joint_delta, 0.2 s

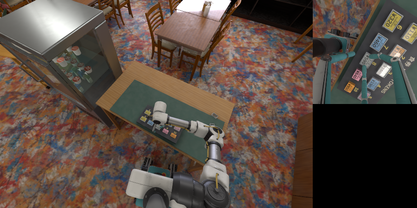R joints 58 15 -82 111 66 -98 109, 408 88 62, -9 3 -100, 95 -29 -10, 47, tips 0 -43 200, 20 10 198, -22 10 198. Torso joints 421. Base. Camera 44 8 1128, 47 11 -87, 23 -97 0

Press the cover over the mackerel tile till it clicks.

R497500499495507502496502t500500500i502504503m501502502 T499 B500500500
